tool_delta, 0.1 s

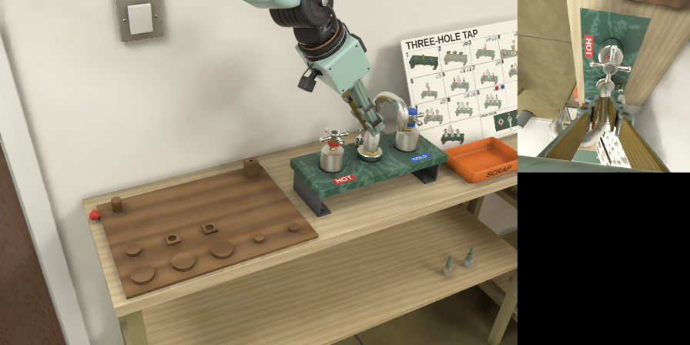R 246 555 987, 51 83 24, -42 0 91, 20. Camera 720, 0 57 82, 100 -1 0

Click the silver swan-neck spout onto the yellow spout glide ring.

R501501502500501500490
